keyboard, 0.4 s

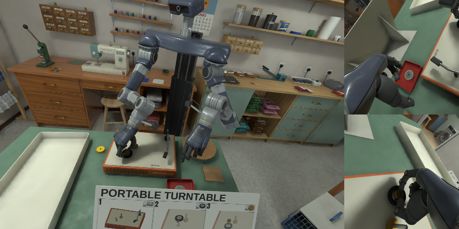R -134 572 486, 0 100 0, -67 0 -74, 7, tips 17 31 107, 25 61 108, 7 45 63, -10 42 57, -22 41 52. L 142 482 438, 0 100 0, 53 0 85, 62, tips 15 -2 125, 21 -94 126, 6 -64 115, -10 -40 66, -22 -39 60. Base. Camera 634, 8 56 82, 99 -14 0

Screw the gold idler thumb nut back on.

R> x7 thumb 2 0 1 ring 0 1 -1 little 0 1 -1 L> s1 z8 thumb 0 5 -1 index -3 -5 -2 middle 1 5 -22
